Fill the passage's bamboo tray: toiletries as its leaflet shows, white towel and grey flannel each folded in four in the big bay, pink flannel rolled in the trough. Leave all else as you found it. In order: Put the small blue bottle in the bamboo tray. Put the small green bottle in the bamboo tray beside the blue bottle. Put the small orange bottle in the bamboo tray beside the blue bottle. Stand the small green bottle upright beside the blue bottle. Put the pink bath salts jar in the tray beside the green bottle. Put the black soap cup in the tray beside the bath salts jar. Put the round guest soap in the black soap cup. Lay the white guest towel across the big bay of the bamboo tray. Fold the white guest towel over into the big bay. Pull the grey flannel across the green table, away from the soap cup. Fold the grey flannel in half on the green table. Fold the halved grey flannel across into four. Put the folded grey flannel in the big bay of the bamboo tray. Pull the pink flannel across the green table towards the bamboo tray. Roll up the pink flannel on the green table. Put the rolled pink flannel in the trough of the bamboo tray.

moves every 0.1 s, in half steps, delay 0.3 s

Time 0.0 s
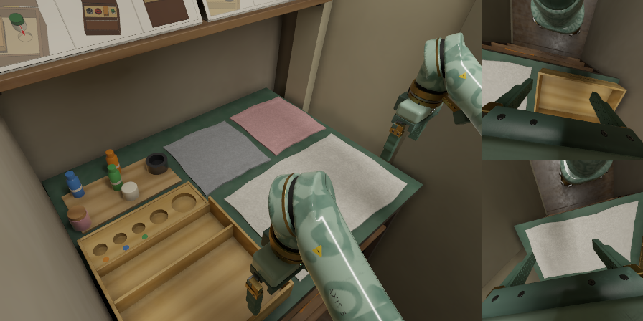C544 R596619387500600499423499437110e622578321 L523632309501600500423500436110e550584243

hold
L483484514507500502500
L454458536517498506500
L434438550525496509500
L428430553530496510500
L430426548528496512500
R501498499 L431424544527496513500
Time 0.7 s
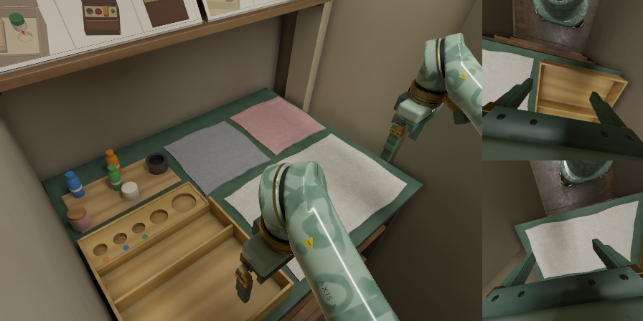C544 R596619387500600499423499437110e622578321 L517626314498600508423503436110e548583244

L434422541527498513500
L436420537528498515500
L437416533528498515500e458486502
L437412530528498515500e456482503
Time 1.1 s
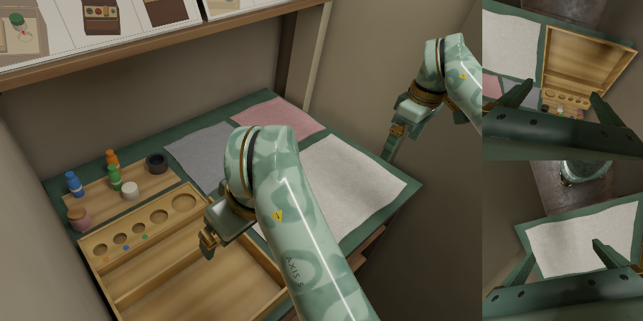C544 R596619387500600499423499437110e622578321 L502611324489596527425510435110e540580247

L440410527528498515500e460482505
L443410524527498516500e465482506
L457432516520498512500e473486504
L481466507
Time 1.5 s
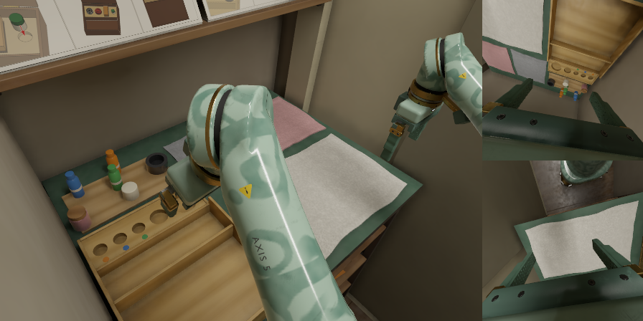C544 R596619387500600499423499437110e622578321 L488593331479587545424515437110e531577249

L497492500
hold
hold
R501500499
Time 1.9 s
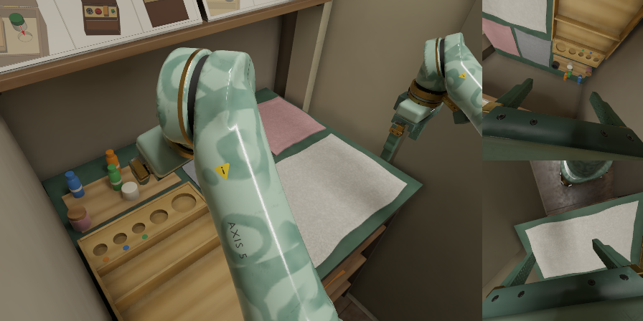C544 R596619387500600499423499437110e622578321 L481581334473580554424517438110e526574250

R506502500501496496500
R514506500503492489500
R527510502503488480500
R537514503505482473500e507504499
R547514505505474465500e506504497
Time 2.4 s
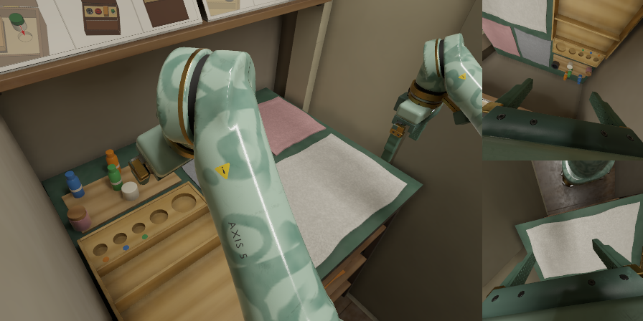C544 R597620387502600500424501435110e623578321 L481581334473579554424517438110e526574250

R554512507504470458500e510506496
R564508508504464449500e514506497
R571502513504458441500
R572490517504454432500
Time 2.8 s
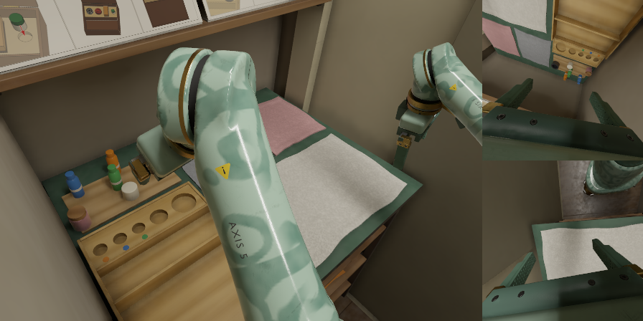C544 R605623388523597505437519425110e624579321 L481581334473580554424517438110e526574250

R573478521501450424500
R566464525497446414500
R553446529493442404500
R529426533491436392500
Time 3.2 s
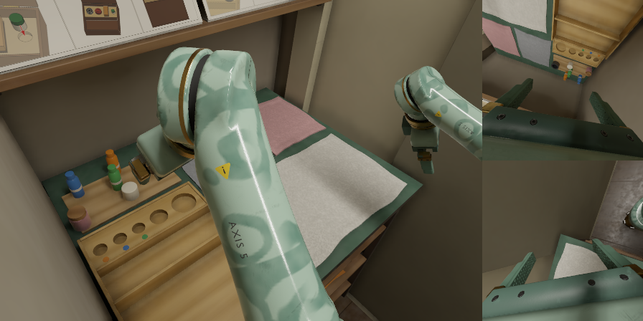C544 R620622391559578521478541412110e628580320 L481581334473579554424517438110e526574250

R491408539487430374500e530510493
R437394541480424353500e533508496
R378398537476426343500e526506495
R338420525474436350500e516504493
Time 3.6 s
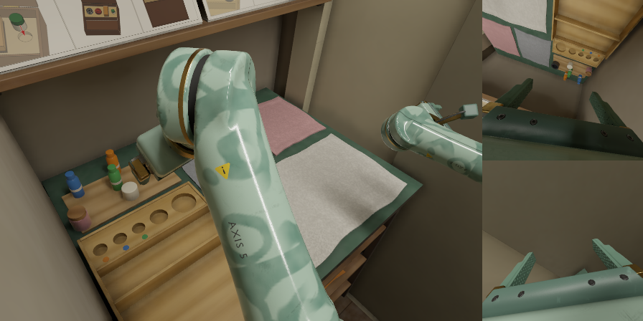C544 R629610398581525552546526415110e633582318 L481581334473580554424517438110e526574250

R324448511478448365500e510504496
R325466500485454378500e506502497
R328482489492458385500e504500499
R328494474501460385500
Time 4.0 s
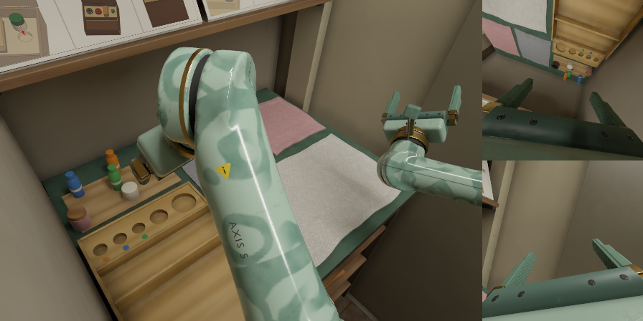C544 R603591405537467587566443451110e637584317 L481581334473580554424517437110e526574250

R334508458509460388500
R340520441517458391500
R349532427526458394500
R364540414533456399500
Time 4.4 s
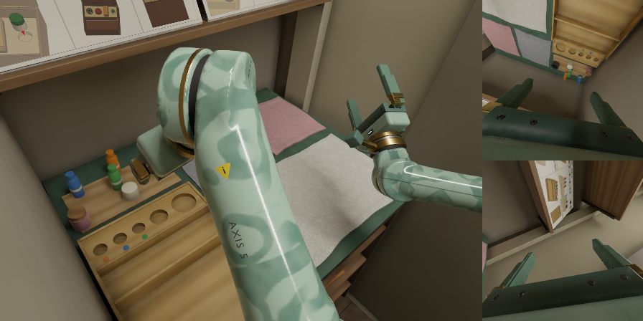C544 R567588401479464591510407465110e637583317 L481581334473579554424517438110e526574250

R379548403540452403500
R397554396544450410500
R416558395548450417500e500500506
R434560394551448423500e501498507
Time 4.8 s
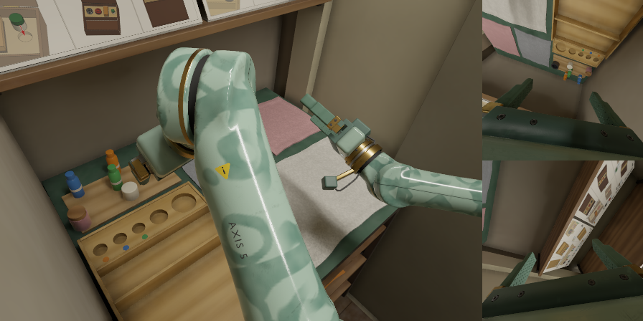C544 R536596385432482571458431441110e636583317 L481581334473580554424517437110e526574250

R452560396552446430500
R468558398551444437500
R483558405550444443500e497498503
R494554414548446448500e494500500
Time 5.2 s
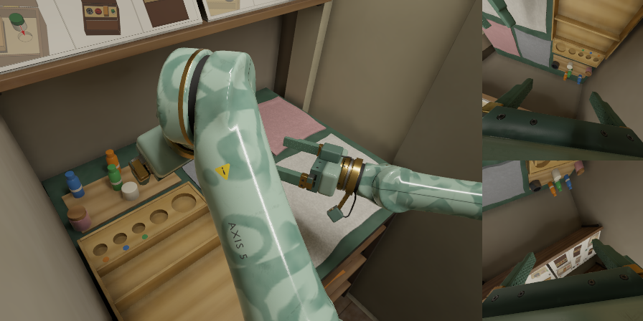C544 R520609363408510539460486409110e635584316 L481581334473579554424517438110e526574250

R503550419543446455500e496500501
R511544431540448461500e496498504
R517538439537450467500e497498503
R521534447533454474500e496498501
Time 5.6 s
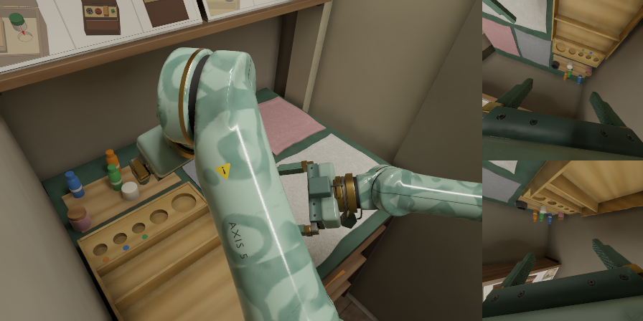C544 R517621343408538511501530405110e635583316 L481581334473580554424517437110e526574250

R521530455527460476500e496498501
R520524464524466479500e496498501
R517520472520470483500e496500501
R516514479516476488500e497500500
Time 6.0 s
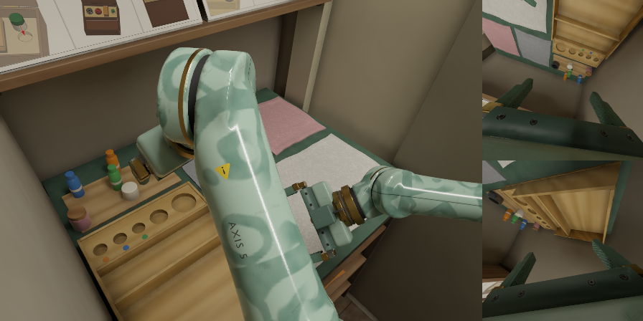C544 R521630331419558494541550424110e634583316 L481581334473579554424517438110e526574250

R513510485511482492500e499500501
R510506490507488493500e499498501
R504504496
hold
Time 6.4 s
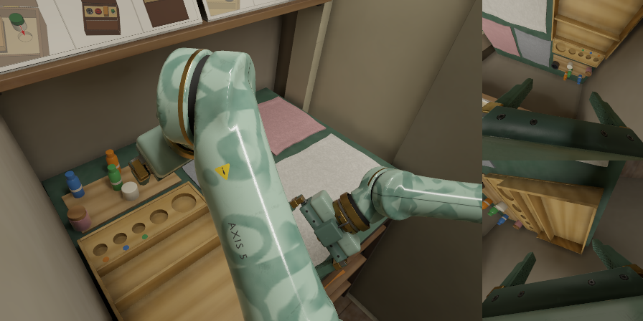C544 R525634325428568487561554442110e634583317 L481581334473580554424517438110e526574250

hold
hold
B501500497
B504500490
B507499479
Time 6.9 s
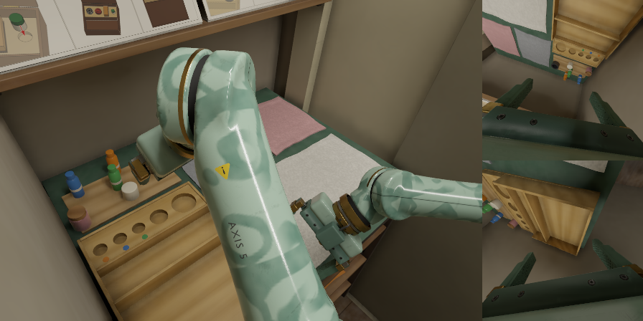C544 R525635325430570486564553445110e634583317 L481581334473580554424517438110e526574250

B511498467
B515498457
B518498447
B521497438
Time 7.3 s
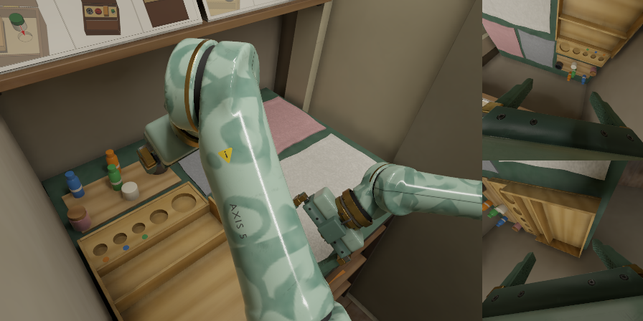C544 R527635330429570489562553442110e635583317 L484581341475579556421517441110e525574254

B523496431
B525495426
B527495422
B528496420
